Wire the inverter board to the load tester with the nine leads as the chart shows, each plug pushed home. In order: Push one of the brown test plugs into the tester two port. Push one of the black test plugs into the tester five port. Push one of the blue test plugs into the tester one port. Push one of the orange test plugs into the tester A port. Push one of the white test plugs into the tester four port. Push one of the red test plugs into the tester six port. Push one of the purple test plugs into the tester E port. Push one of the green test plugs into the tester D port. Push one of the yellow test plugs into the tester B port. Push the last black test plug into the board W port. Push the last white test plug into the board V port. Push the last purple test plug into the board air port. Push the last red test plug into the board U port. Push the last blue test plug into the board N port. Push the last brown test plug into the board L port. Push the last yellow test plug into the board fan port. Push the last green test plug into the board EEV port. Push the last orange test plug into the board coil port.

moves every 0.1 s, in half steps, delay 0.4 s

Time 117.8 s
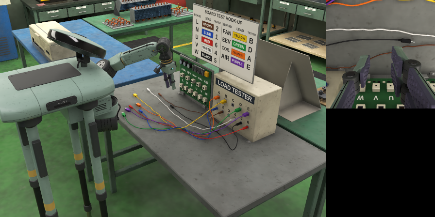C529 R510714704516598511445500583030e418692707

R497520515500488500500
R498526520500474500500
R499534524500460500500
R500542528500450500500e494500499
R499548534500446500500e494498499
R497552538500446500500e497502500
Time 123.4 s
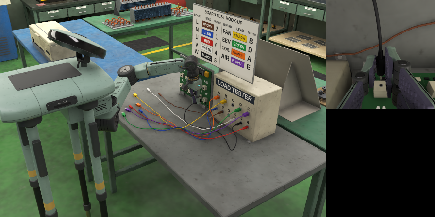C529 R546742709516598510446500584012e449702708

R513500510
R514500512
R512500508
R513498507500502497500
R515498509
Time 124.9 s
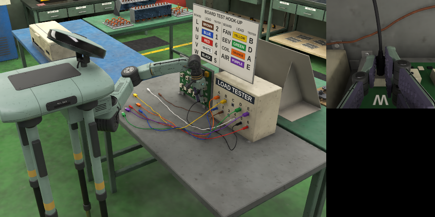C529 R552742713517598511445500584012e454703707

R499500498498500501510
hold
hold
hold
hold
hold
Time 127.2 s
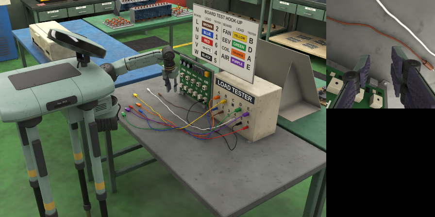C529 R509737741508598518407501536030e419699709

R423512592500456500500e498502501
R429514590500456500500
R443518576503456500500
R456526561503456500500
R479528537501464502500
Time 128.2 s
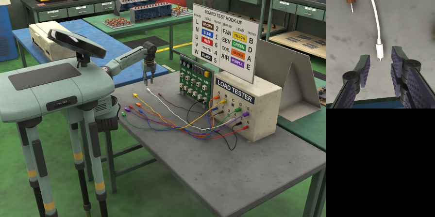C529 R472745783493598517408500461030e416703710

hold
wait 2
R501516502500500500492
R501532502e496510501
R501542502500502500500
R500540500
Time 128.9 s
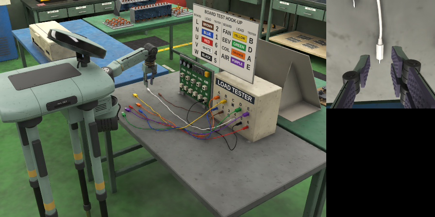C529 R472748784491598516412500453030e417704710

R500536500502502499500
R500526500500502500478
R500514500500500500500
hold
hold
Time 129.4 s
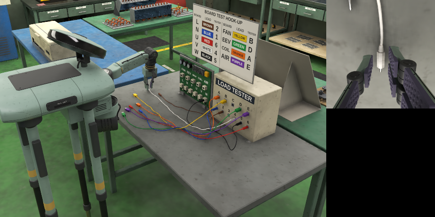C529 R473756785491598516412500453022e416707710

hold
hold
R501484502
R503462498500502500500
R513438482500510500500e499466493
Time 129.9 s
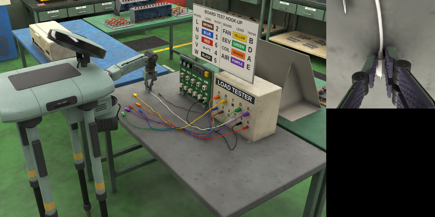C529 R472759785491598517411500454012e415709711

R524428460500520500500e493458491
R544436434500532500500e487464490
R558458413500540500500e484478493
R568476402498544501500e488490494
R571484397498544501500e499492498
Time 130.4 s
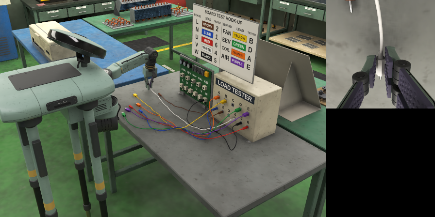C529 R474752783492598517410500456012e415706710

R571488400497544500500e508496501
R572488398497544500500e513494500
R571490400497544500500e522496502
R574488400500544500500e528496503
R571488403500544500500e534498504
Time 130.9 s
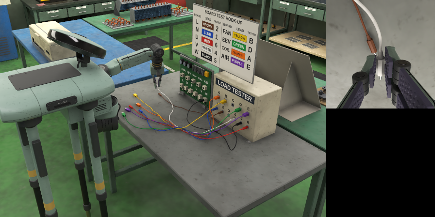C529 R487742764497598520401500486012e412700708

R574488400499544498500e541496503
R573490406497544500500e548496503
R575492412498544501500e557494501
R581500428500544500500
R585508450500544500500
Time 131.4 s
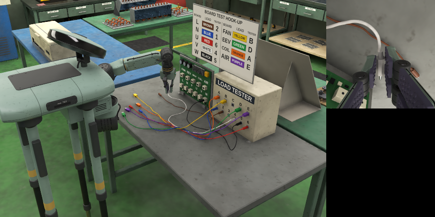C529 R508738735506598519404500529012e418698709

R576520486499544498500
R563526511499542498500
R543522525500536497500
R526516523502526499500e516510500
R511508514502514499500
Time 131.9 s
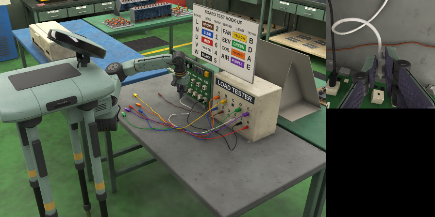C529 R529737715512598515424499565012e434698709

hold
hold
hold
R507500505
R512500508
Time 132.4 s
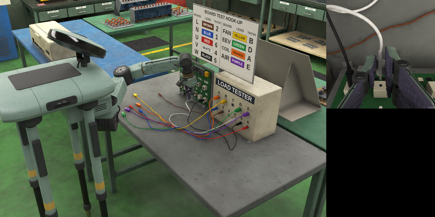C529 R540742719516598510445500583012e442703710

R515500509
R513500510
R513500510
R513500510
R516500510503500498500
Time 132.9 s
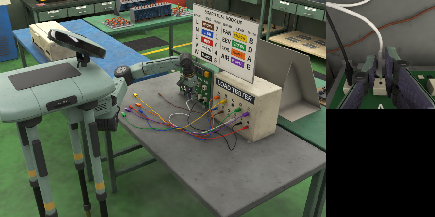C529 R541742720516598510445500583012e443703710

R520500512503500495500
R516500510
hold
R503500500502500499500
R499500498500500500500
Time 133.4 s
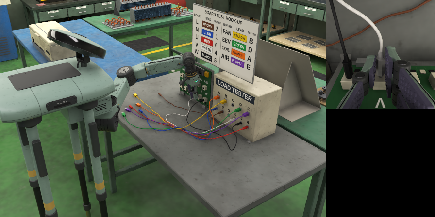C529 R544742722516598511445500584012e447703709

R496500498
hold
hold
hold
hold
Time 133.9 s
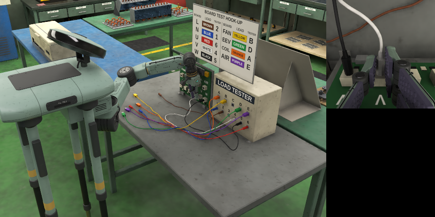C529 R545742723517598511445500583012e448704709

hold
hold
hold
R499500498498500501510
hold
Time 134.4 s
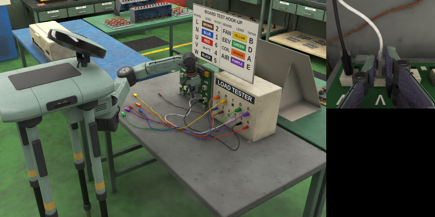C529 R545742723517598511445500583012e447704709

hold
hold
hold
hold
hold
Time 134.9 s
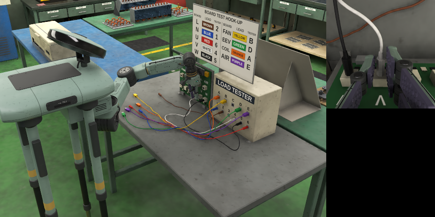C529 R545742723517598511445500583019e447704709

R488490492500500500508
R473478483500498500500e473482501
R451464468500488500500e456474502
R434460453500476500500e444470501
R415470442500462500500e429472501
R403484442498452501500e422476498
R389498461498448501500e411484497
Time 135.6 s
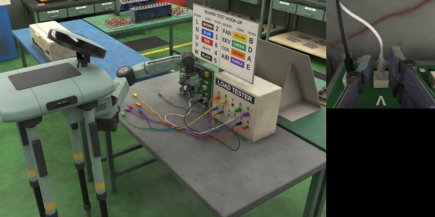C529 R542740721517598511445500583026e445702709

R384506483498448501500e404488492
R382512500497446502500e403492488
R383512507497444502500e399496483
R382514512498444501500e400500478
R383514514498446501500e402500471
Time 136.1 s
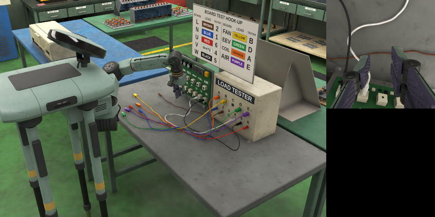C529 R520734708513598516420500559030e425696709

R382514515498446501500
R383512517498446501500
R384514518498446501500
R385514520498446501500e412504448
R388514520498446501500e419502444
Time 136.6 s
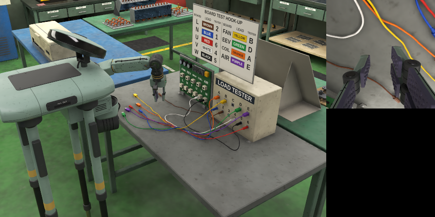C529 R493737709505598520402501520030e399695703

R400516519498446501500e433502448
R420522518498446501500
R441526516498448501500
R468528511500458503500
R486528508501466502500
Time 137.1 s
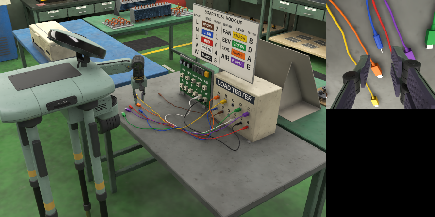C529 R459740713495598519406501467030e375697690

R498518504501482502500
R501506502500494500500
hold
hold
hold
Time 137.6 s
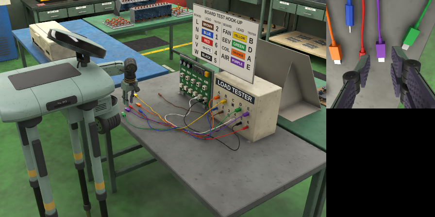C529 R446747716487598514427500431030e367698684

R499516498500500500496
R499532498
R498542501e496514501
R500542500
R500536500
R500524500500500500474
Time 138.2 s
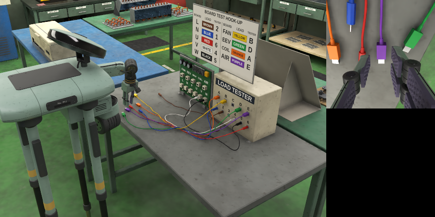C529 R446748717487598514429500429030e368699684

R500514500
hold
hold
hold
hold
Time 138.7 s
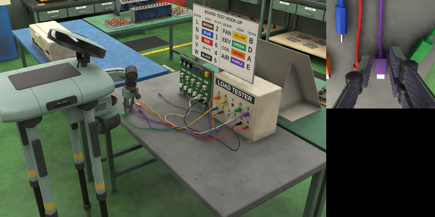C529 R446758717487598514429500429025e367703685

R500482500
R504460499500502500500
R521432494500512500500
R544420488500524500500e532458515
R575424481500538500500e555456530
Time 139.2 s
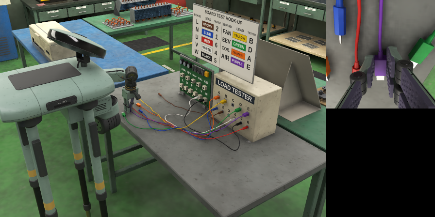C529 R446759717486598514429500429016e367703685

R599440477498548501500
R615452474500554500500
R617460473500554500500
R617462473500554500500e595480542
R618462475499554498500e599480534
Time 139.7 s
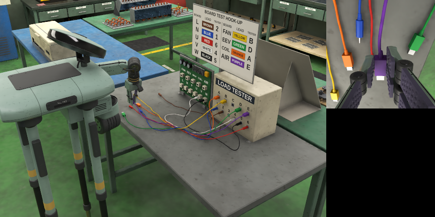C529 R454743714489598516419500441016e373695688

R615464477500552497500
R616464479500552497500
R615464480502554499500
R616464482502554499500
R617464483502552499500e603490504
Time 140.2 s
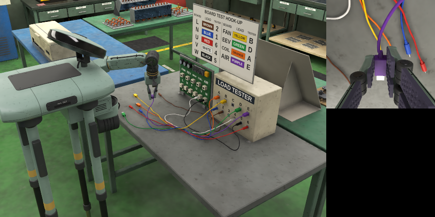C529 R485731708497598518401499487016e399689701

R621468488500554497500e603490497
R615480500500554497500
R611494514500554497500
R591510527502552499500
R569520535502550499500e548524500
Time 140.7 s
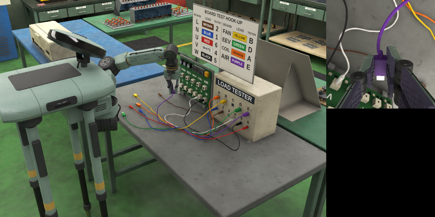C529 R513723704505598518405499530016e427687705

R546520535502544499500
R527516527500532497500
R511510517500518497500
R503506507502506499500
hold
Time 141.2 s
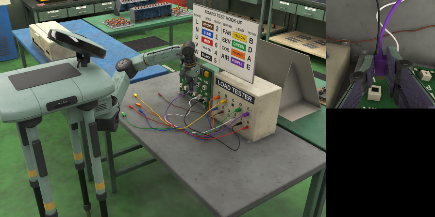C529 R542721707513598512433500574016e449691705

hold
R505500506
R512500511
R513500510
R512500508
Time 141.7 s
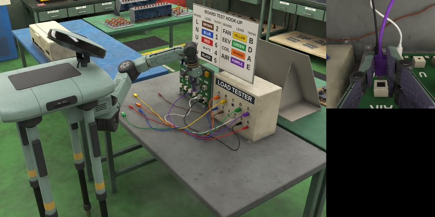C529 R545723711516598511445500584016e451693705

R512498508502500499500
R515500509
R517500512503500498500
R518500513503500495500
R516500510
